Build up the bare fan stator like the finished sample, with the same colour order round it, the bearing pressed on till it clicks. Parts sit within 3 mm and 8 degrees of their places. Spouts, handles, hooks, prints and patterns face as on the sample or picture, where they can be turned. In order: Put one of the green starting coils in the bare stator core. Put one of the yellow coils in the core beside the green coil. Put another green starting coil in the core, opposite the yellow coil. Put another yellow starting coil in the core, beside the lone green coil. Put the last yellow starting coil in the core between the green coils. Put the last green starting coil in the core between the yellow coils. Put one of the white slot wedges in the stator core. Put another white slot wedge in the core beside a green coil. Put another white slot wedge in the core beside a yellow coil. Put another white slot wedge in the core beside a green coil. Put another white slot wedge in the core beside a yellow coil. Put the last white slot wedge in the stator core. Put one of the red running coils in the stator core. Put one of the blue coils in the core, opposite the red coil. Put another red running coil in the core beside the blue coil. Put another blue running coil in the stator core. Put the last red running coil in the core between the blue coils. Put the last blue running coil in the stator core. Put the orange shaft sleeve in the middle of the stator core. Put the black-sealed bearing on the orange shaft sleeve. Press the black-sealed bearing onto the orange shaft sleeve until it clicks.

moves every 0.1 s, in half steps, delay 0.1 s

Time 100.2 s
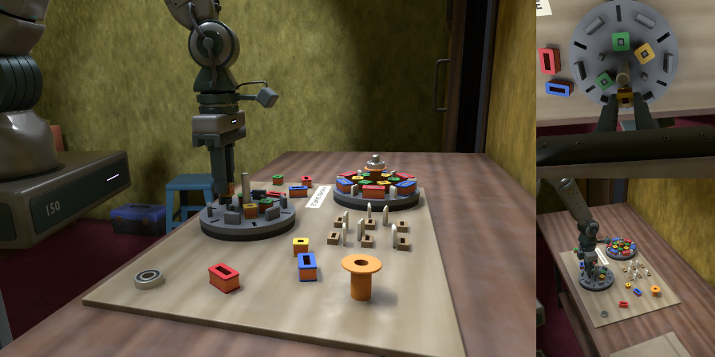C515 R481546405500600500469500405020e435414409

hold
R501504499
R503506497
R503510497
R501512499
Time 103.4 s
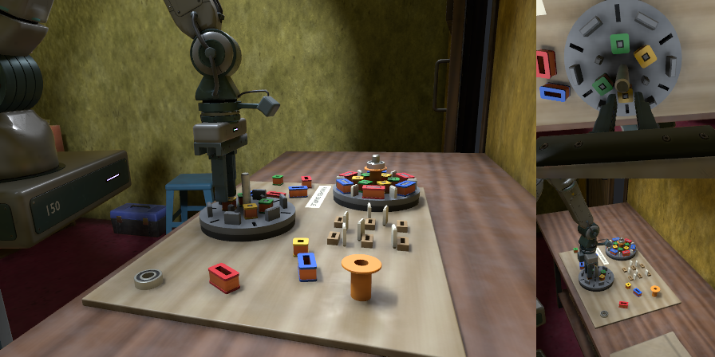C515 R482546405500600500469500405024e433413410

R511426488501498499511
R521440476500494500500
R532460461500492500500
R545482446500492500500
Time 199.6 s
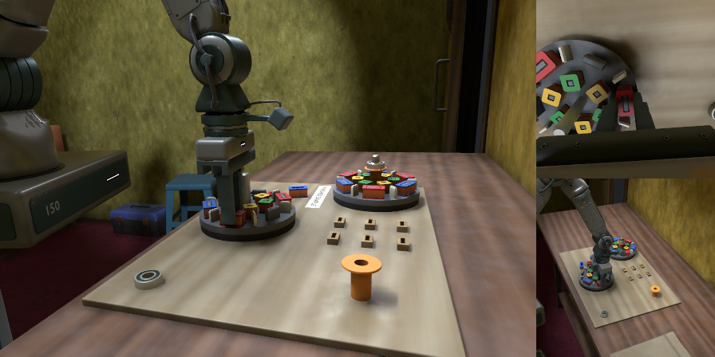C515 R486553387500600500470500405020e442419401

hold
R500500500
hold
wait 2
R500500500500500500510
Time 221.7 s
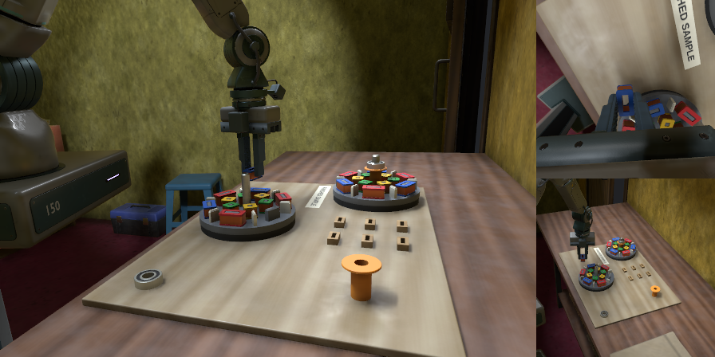C515 R493541428500600499581499442020e438416411

R518436422501514501500
R522458408500514500500
R523476403500514500500
R522496402500514500500
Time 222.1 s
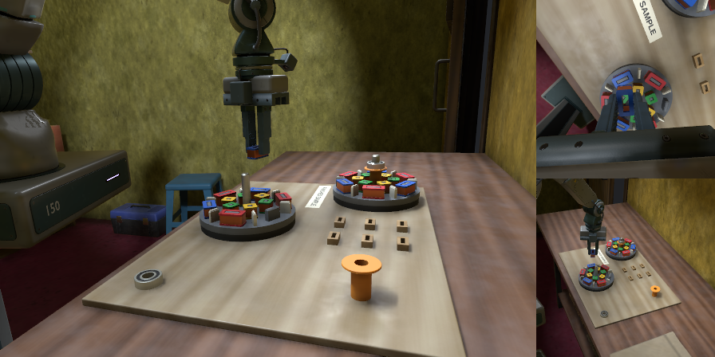C515 R497532410500600500575500434020e433413404

R522510405500514500500
R518522419499514499500
R515532438499512499500
R509542462500508500500
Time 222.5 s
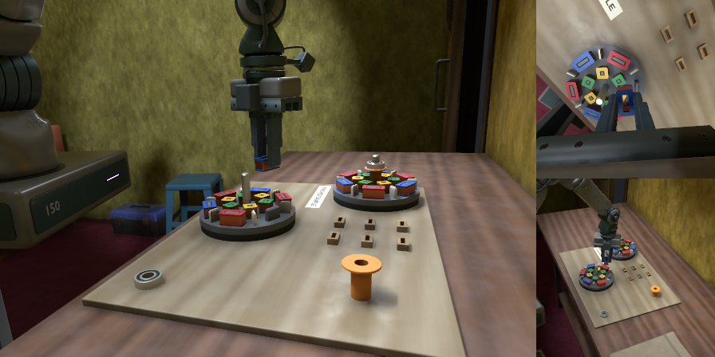C515 R500535393500600500569500427020e437417397

R505546479500504500500
R502544490
R500538497
R499526501
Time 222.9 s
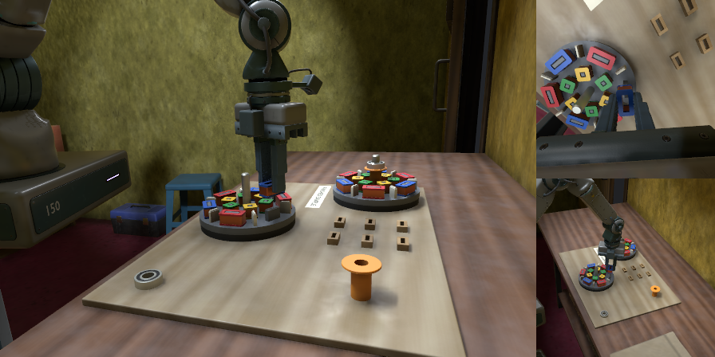C515 R501544390500600500567500426020e442421395

R500516500
hold
hold
hold
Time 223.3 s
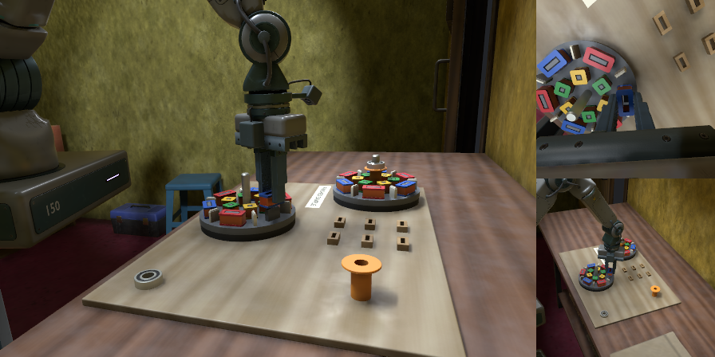C515 R501546390500600500567500426020e443422395

R500502500
R500506500
R500510500
R500512500
R500512500
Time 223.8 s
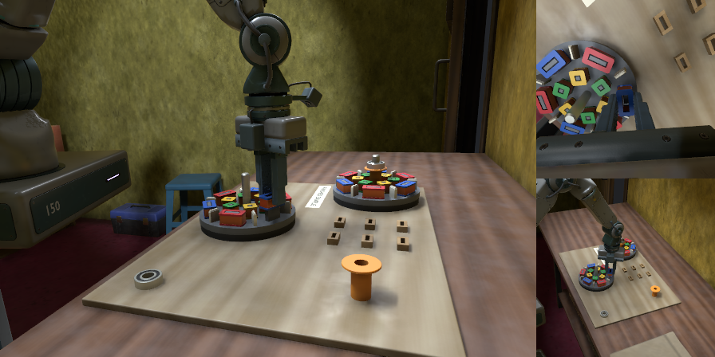C515 R501548390500600500567500426020e445423394

R500510500
hold
hold
hold
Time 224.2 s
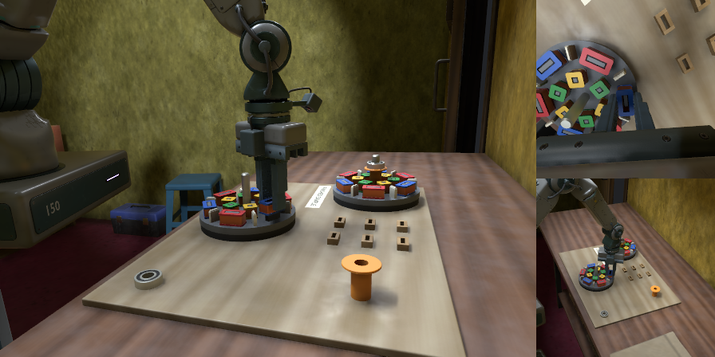C515 R501549390500600500567500426020e445423394

R500504500
R500508500
R500514500
R500516500
R500516500
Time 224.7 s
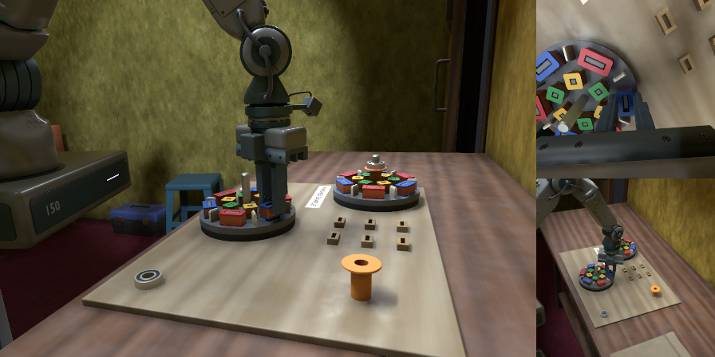C515 R501552390500600500567500426020e447425394

R500512500
hold
hold
R500500500
hold
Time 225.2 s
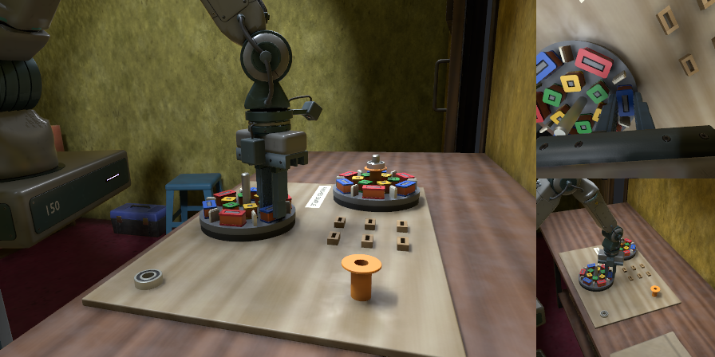C515 R501553390500600500567500426020e447425394

hold
hold
R500500500500500500510
R500500500500500500504
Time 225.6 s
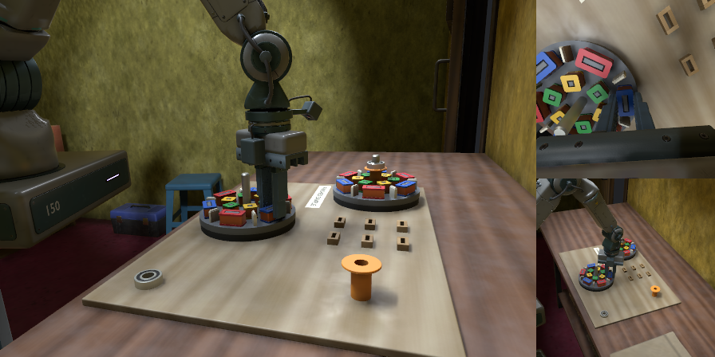C515 R501553390500600500567500426030e447425394

hold
hold
R500498500
R500494500
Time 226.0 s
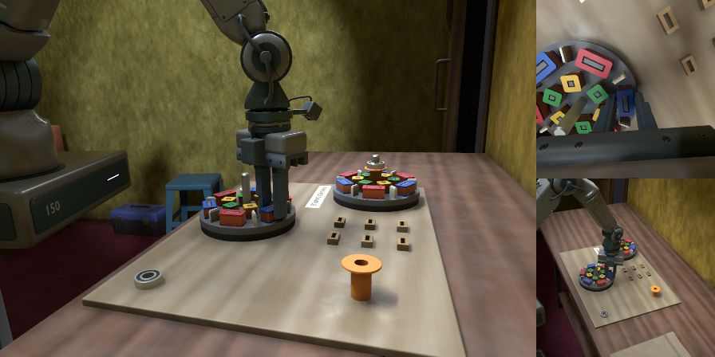C515 R501553390500600500567500426024e447425394

R500484500
R500466497
R505454490
R511452477
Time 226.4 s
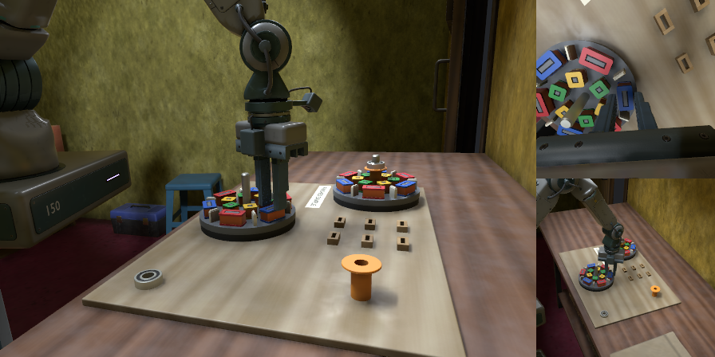C515 R501547389500600500567500426024e444422394

R520462460500500500532
R530478441
R538492425
R541500414
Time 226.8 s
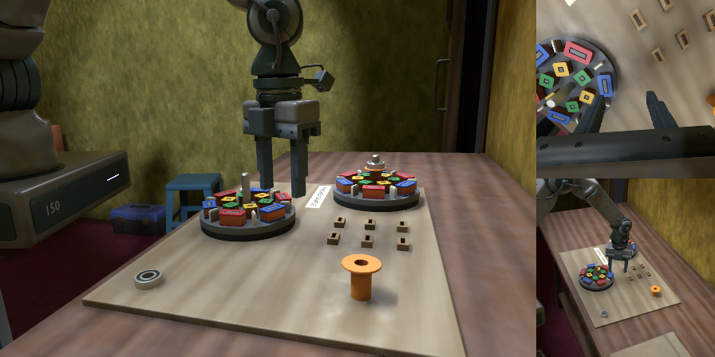C515 R507541378500600500567500426056e443423389

R543502410
R543506410
R543510410
R543516410
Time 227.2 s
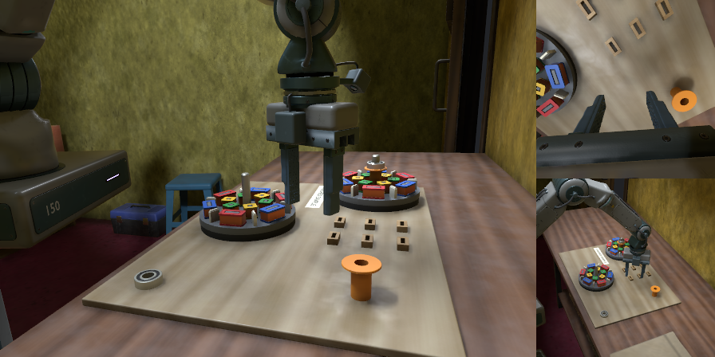C515 R515542360500600500567500426056e448431380

R541518414
R535518425
R527514441
R519508461
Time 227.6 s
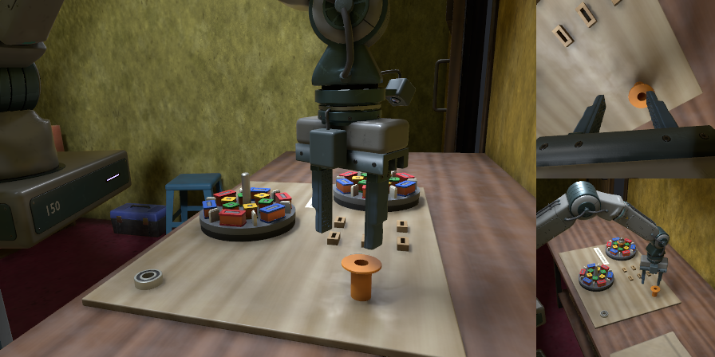C515 R522545344500600500567500426056e453442372

R512506478
R505502490
hold
hold
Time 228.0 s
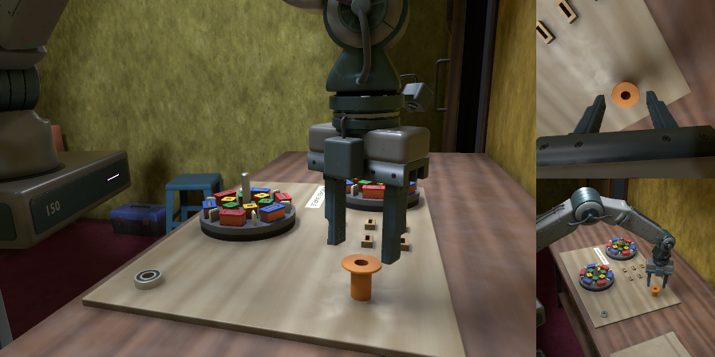C515 R524546341500600500567500426056e454444371

hold
R499510501500498500500
R499520501500496500500
R500530500
R501532499
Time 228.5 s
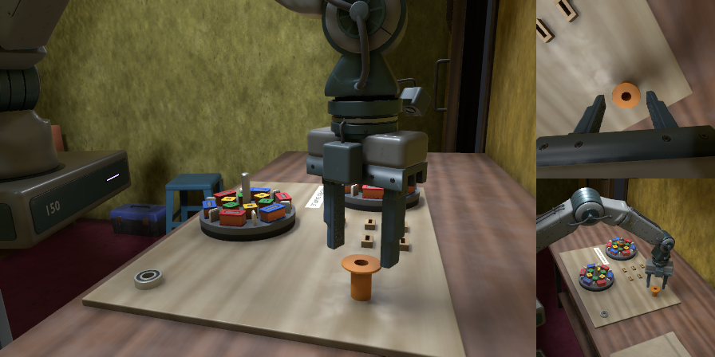C515 R524549341500600500568500427056e455446370

R500528500
R499520501
R500510500
hold
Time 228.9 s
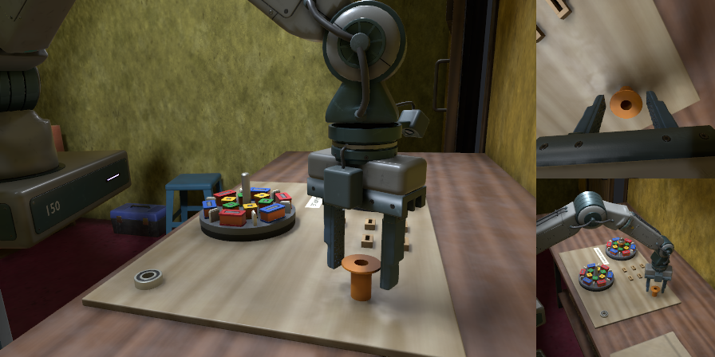C515 R524554341500600500568500427056e456448370

hold
R500498500500500500460
R500498500500500500460
R500500500500500500460
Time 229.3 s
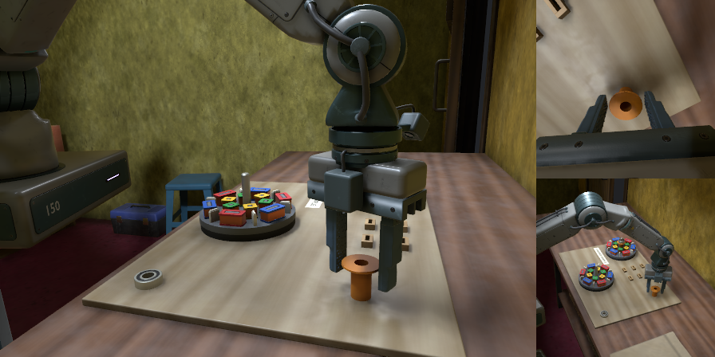C515 R524554341500600500568500427040e456448370

hold
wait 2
R500490500
R500476500
R499454501
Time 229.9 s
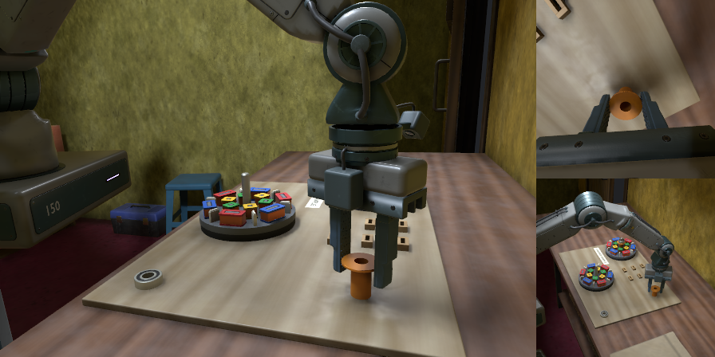C515 R524552341500600500568500427040e455447370

R495436507
R489422521
R480414537
R469416558
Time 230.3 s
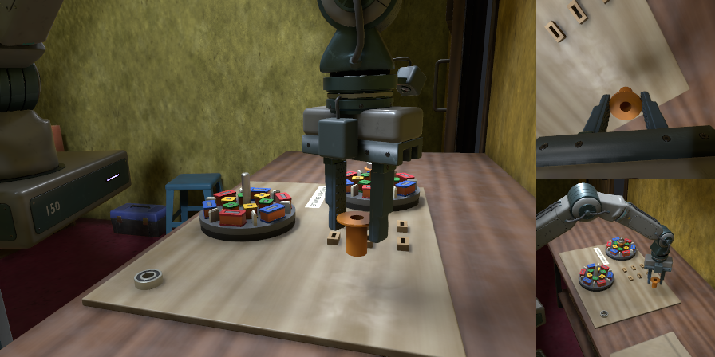C515 R522537345500600499568499427040e450437374

R457424574
R450446585
R449464592
R448486595
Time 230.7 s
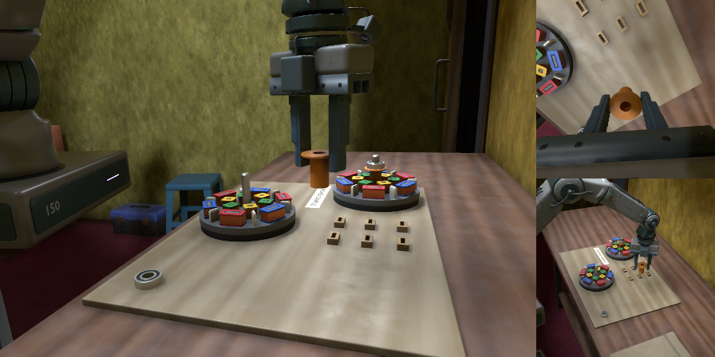C515 R513525362500600499568499427040e440423384

R446498595
R446506595
R447508594
R447512594
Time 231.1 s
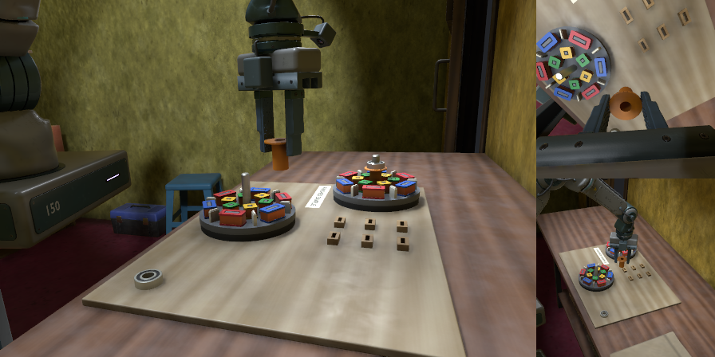C515 R502526381500600499568499427040e433415394

R450516591501502501500
R455514581
R463512566
R472508547
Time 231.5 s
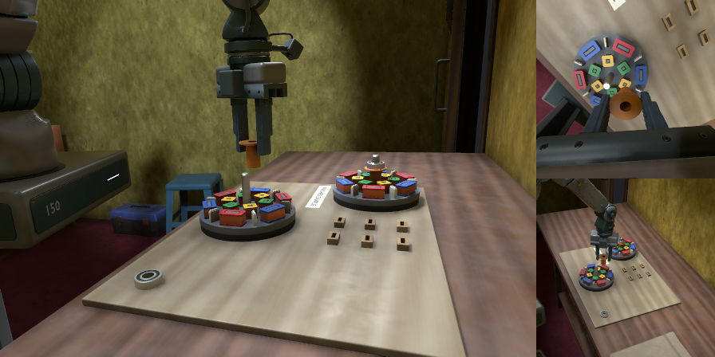C515 R493529398500600500568500427040e428411401

R483506529
R492502512
hold
hold
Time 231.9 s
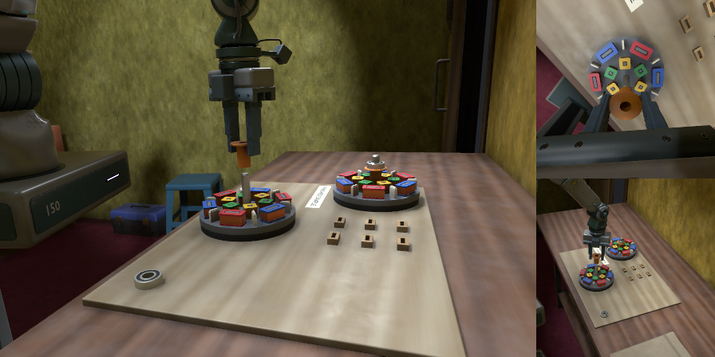C515 R490530402500600500568500427040e427411402

R501504499
R500510500
R500516500
R500518500
R500516500
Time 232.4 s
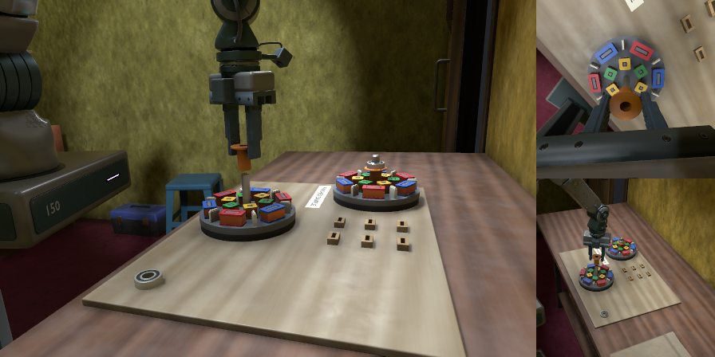C515 R491532402500600500568500427040e429412402

R500514500
hold
hold
hold
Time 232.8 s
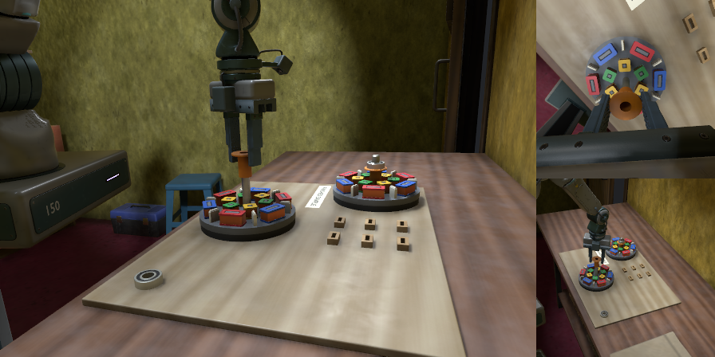C515 R491534402500600500568500427040e430412401

R500508500
R500514500
R500524500
R500530500
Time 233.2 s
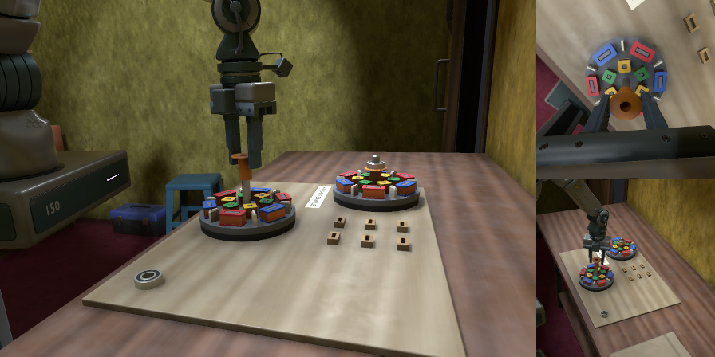C515 R491536402500600500568500427040e432413401

R500534500
R500536500
R500536500
R500536500
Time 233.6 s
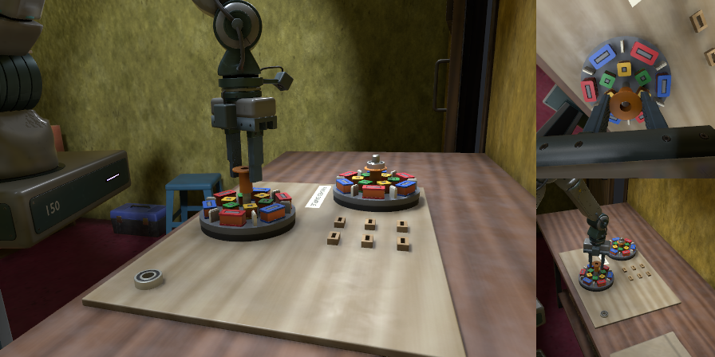C515 R491542402500600500568500427040e436415400

R500534500
R499534499
R499530499
R500522500
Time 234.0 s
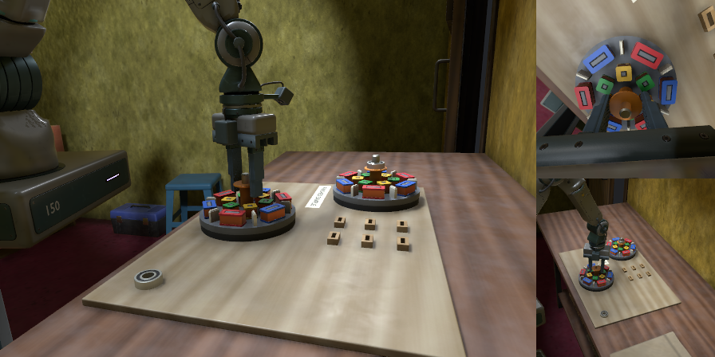C515 R491548402500600500568500427040e440418400

R500514500
hold
hold
R500500500
hold
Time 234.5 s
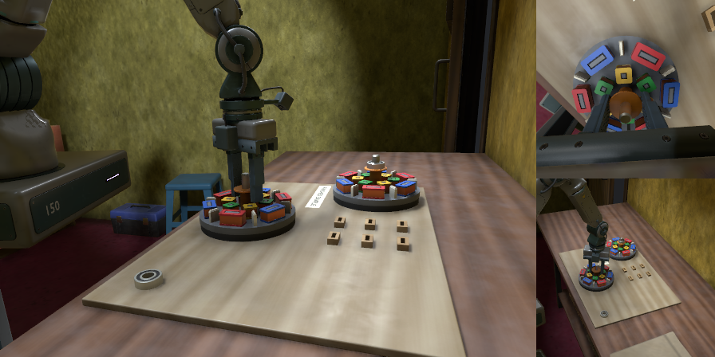C515 R491549402500600500568500427040e440419400

hold
hold
R500500500500500500510
R500500500500500500505
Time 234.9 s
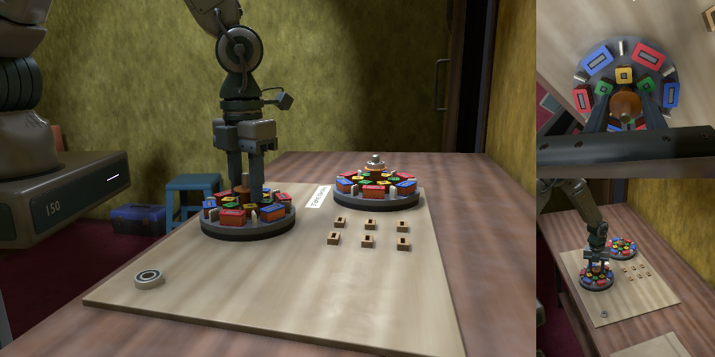C515 R491549402500600500568500427050e440419400

hold
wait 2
R500496500
R500486500
R500470500
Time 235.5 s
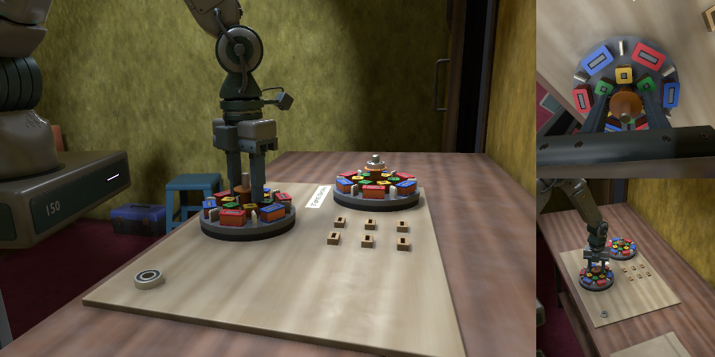C515 R491548402500600500568500427045e440418400

R499456499
R500448500
R499450496
R496460490
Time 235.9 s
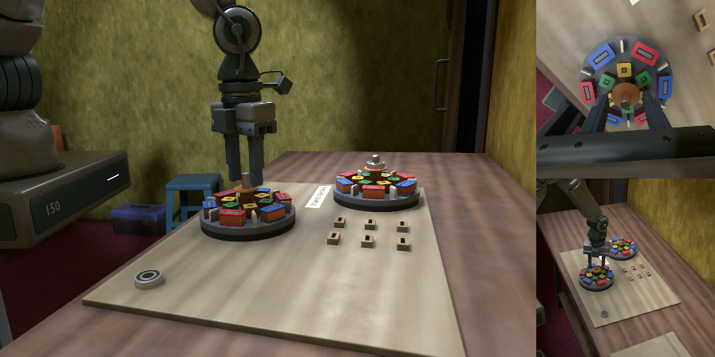C515 R491539402500600500568500427045e433414401

R488472478500500500503
R478484463
R469494447
R461500433
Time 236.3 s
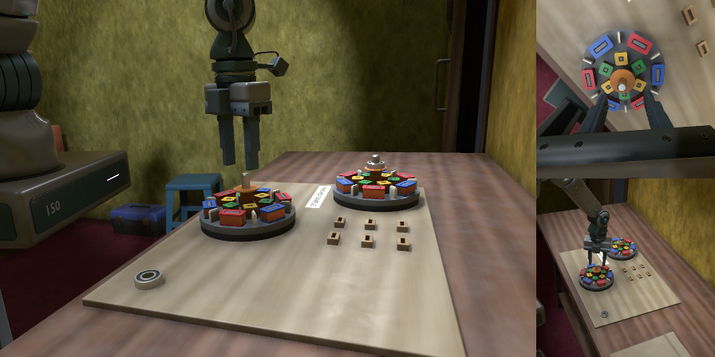C515 R487534396500600500568500427048e427411399

R456506424
R453514418
R452526417
R452540417
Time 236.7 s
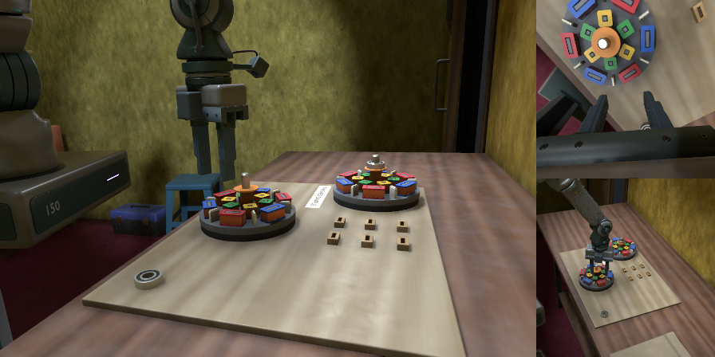C515 R478536381500600500568500427048e424411393

R450548418500498500500
R452554420
R454554423
R461548433
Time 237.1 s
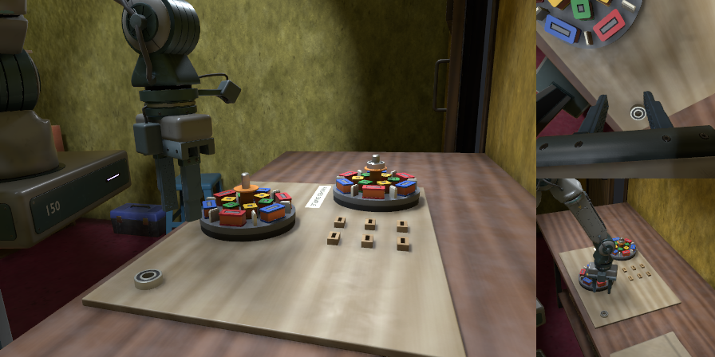C515 R468546364500600500569501427048e425415382

R469536447
R479524465
R490514480
hold
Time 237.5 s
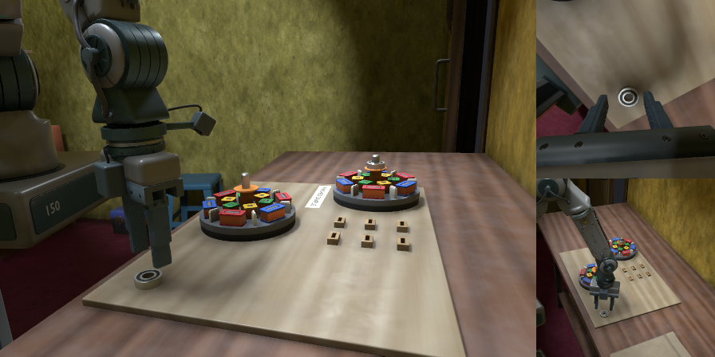C515 R462553355500600500569500427048e426418375

R499500499
hold
hold
R499508499
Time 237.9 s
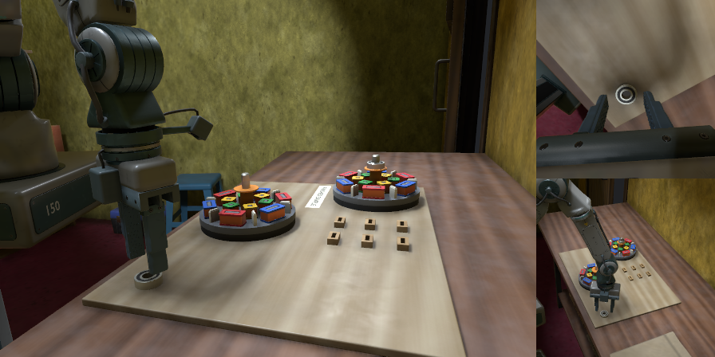C515 R462553354500600500569500427048e426418375

R499516499500498500500
R500522497
R501524499
R500520500
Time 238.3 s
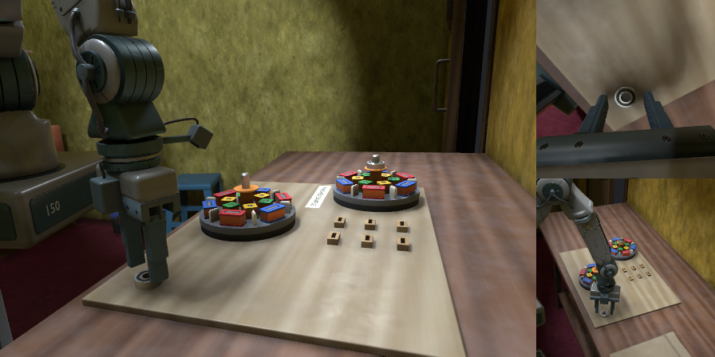C515 R462557354500600500569500428048e428420373

R499516501
hold
hold
hold
